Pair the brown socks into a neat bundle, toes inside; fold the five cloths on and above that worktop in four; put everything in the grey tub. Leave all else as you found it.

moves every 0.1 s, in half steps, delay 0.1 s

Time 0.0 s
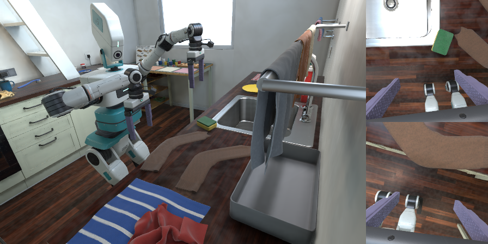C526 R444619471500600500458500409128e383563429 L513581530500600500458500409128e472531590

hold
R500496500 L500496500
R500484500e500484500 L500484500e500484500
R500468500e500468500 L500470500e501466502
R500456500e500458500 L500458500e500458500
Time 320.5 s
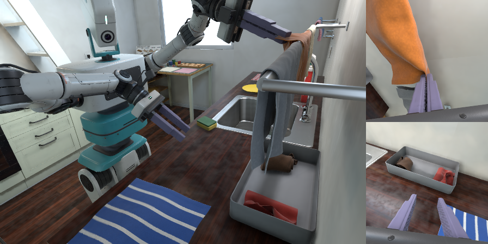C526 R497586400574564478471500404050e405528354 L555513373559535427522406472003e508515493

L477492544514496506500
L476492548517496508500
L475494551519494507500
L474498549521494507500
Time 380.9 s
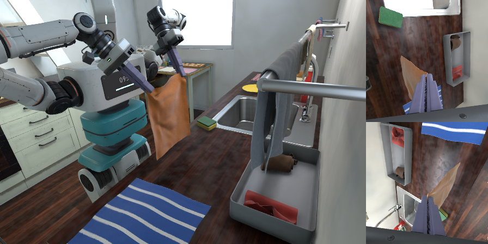C526 R469554423561578512426550545002e380513358 L496555466535586462574450455002e491503564

hold
hold
hold
hold
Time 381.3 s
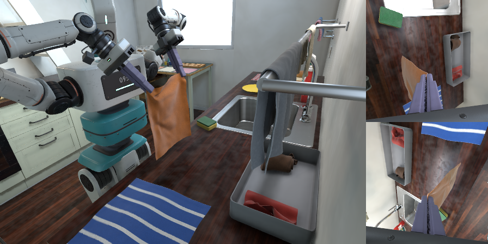C526 R469554423561578512426550545002e380513358 L496555466535586462574450455002e491503564

hold
hold
hold
hold
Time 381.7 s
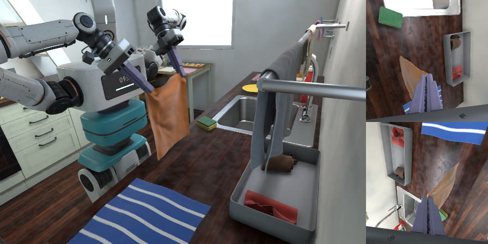C526 R469554423561578512426550545002e380513358 L496555466535586462574450455002e491503564

hold
hold
hold
hold
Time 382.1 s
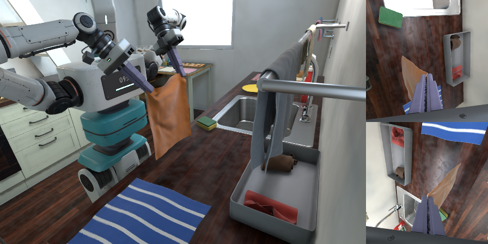C526 R469554423561578512426550545002e380513358 L496555466535586462574450455002e491503564

hold
hold
hold
hold
R500508500 L500508500
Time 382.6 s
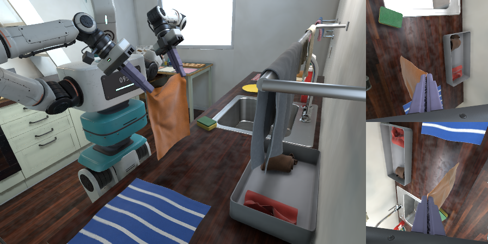C526 R469554423561578512426550545002e380513358 L496555466535586462574450455002e491503564

R499518498 L502518499502500499500e512506492
R503526495502500499500 L504526499503498497500e523510485
R507532494502498499500 L508530498503498497500e526510482
R510532491502498499500 L511530495e528514482
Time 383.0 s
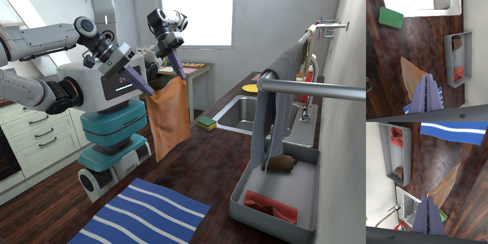C526 R470558422561578513427551545002e380515357 L496558466536586464574450455002e494504562

R514530490502498499500 L517530493502498499500e531518483
R521528486503498497500 L523528487e534520480
R528524480 L530524481e534522480
R532520479502498499500 L532522479e532522481
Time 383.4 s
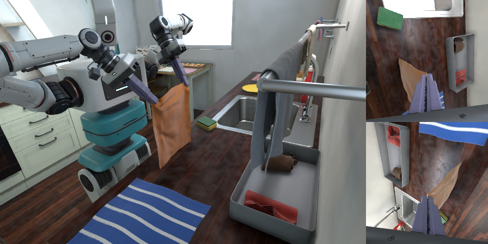C526 R473565420562577515426550545002e381519354 L500565464537586466574450455002e501508558

R534518480502498499500 L532520481e525518485
R532518481503498497500 L532518481
R532516479 L532516481
R532514479501498498500 L532514479
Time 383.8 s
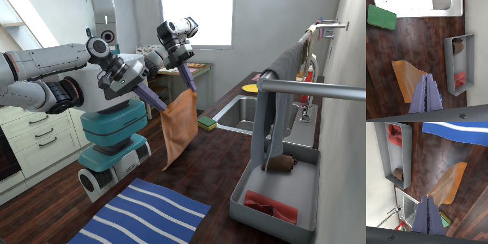C526 R480569416562576518426550545002e383523352 L507569460537586466574450455002e507512554

R532516481502498499500 L534516480
R532516481 L532516481
R530518481501500498500e510508497 L528518482
R526522482e508508498 L529522484
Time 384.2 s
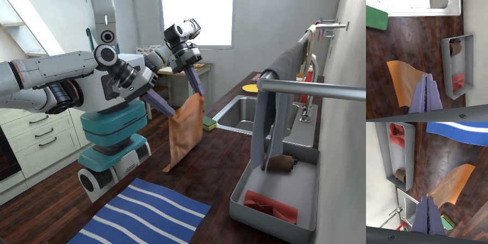C526 R487572411563575519426550545002e386526351 L515573455537586466574450455002e510514551

R526524482501498498500e512512497 L527524484
R527526484502498499500 L524526483
R525528485 L525530485
R522530483502500499500 L525530485
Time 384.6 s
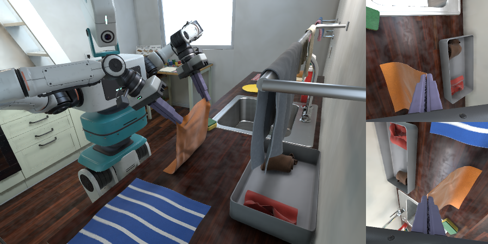C526 R493578407563574521426550545002e389529350 L521578452537586466574450455002e512516548

R523532485 L525530485
R523532485501500498500 L523530485e507506488
R523532485501498498500 L523532485
R523532485 L523532485
